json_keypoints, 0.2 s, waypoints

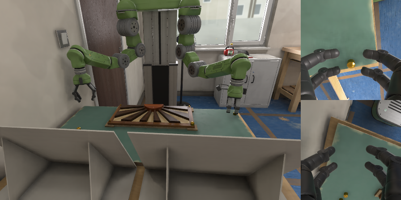R 419 -397 94, 0 1 -100, -37 93 0, 58, tips 18 -37 146, 18 37 147, -18 36 146, -18 -37 147. L 426 415 37, 0 0 -100, -97 26 0, 38, tips 18 27 131, 18 -27 130, -18 -27 130, -18 27 130. Base. Camera 1261 111 472, -90 -14 -41, -13 99 -4
{"right": {"points": [419.1, -397.9, 214.5, 433.4, -433.3, 94.3, 404.9, -361.3, 94.7], "thumb": [18.3, -36.8, 146.5], "index": [18.4, 36.7, 146.9], "middle": [-18.4, 36.3, 146.5], "ring": [-18.4, -36.6, 146.6]}, "left": {"points": [425.5, 415.4, 156.8, 397.7, 422.7, 36.7, 454.0, 407.7, 36.9], "thumb": [18.4, 27.3, 130.6], "index": [18.4, -27.0, 130.1], "middle": [-18.4, -27.2, 130.3], "ring": [-18.4, 27.2, 130.2]}, "base": [0.0, 0.0, 0.000]}

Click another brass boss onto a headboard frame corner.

{"right": {"points": [419.6, -397.9, 214.3, 433.9, -433.5, 94.1, 405.2, -360.8, 94.5], "thumb": [18.3, -36.9, 146.5], "index": [18.4, 36.2, 146.9], "ring": [-18.4, -37.0, 146.8]}, "left": {"points": [425.7, 415.6, 156.7, 397.8, 423.0, 36.6, 454.3, 407.9, 36.7], "thumb": [18.4, 27.7, 131.2], "index": [18.4, -27.1, 130.1], "middle": [-18.4, -27.5, 130.2], "ring": [-18.4, 27.4, 130.1]}, "base": [0.0, 0.1, 0.000]}
